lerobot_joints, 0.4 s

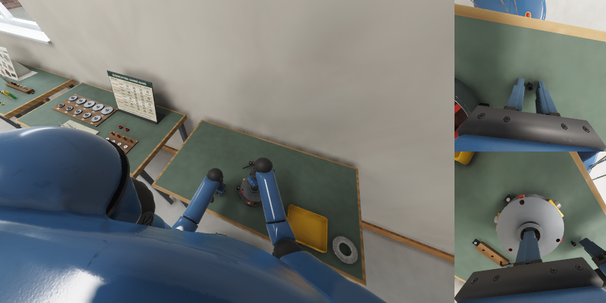R joints -32 13 90 0 -103 -25, 450 18 975, 0 0 -100, -84 54 0, 0. L joints -1 -11 101 0 -90 0, 364 208 885, 0 0 -100, 3 100 0, 26. Torso joints 844. Base. Camera 96 29 1759, 53 23 -82, 40 -92 0
{"right_j1.pos": -32.3, "right_j2.pos": 13.3, "right_j3.pos": 89.6, "right_j4.pos": -0.2, "right_j5.pos": -102.9, "right_j6.pos": -24.9, "right_grip.pos": 0, "left_j1.pos": -1.4, "left_j2.pos": -11.1, "left_j3.pos": 101.1, "left_j4.pos": 0.2, "left_j5.pos": -90.2, "left_j6.pos": -0.3, "left_grip.pos": 28, "t1.pos": 844.0, "forward.pos": 0.0, "left.pos": 0.0, "turn_left.pos": 0.0}

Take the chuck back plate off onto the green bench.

{"right_j1.pos": -32.3, "right_j2.pos": 13.1, "right_j3.pos": 87.7, "right_j4.pos": -0.2, "right_j5.pos": -100.7, "right_j6.pos": -24.9, "right_grip.pos": 23, "left_j1.pos": -1.4, "left_j2.pos": -11.0, "left_j3.pos": 101.1, "left_j4.pos": 0.2, "left_j5.pos": -90.2, "left_j6.pos": -0.3, "left_grip.pos": 28, "t1.pos": 844.0, "forward.pos": 0.0, "left.pos": 0.1, "turn_left.pos": 0.0}
